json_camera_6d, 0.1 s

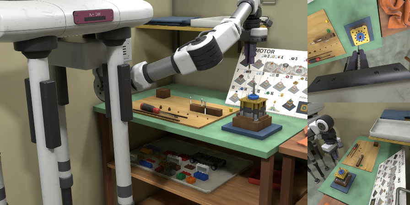R 359 -157 1472, 2 96 27, 67 19 -72, 8. Base. Camera 1309, -2 -96 -27
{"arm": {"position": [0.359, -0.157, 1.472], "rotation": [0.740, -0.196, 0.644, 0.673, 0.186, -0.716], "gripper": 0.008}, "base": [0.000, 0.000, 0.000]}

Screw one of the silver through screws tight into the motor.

{"arm": {"position": [0.377, -0.129, 1.444], "rotation": [0.767, -0.189, 0.613, 0.641, 0.189, -0.744], "gripper": 0.000}, "base": [0.000, 0.000, 0.000]}
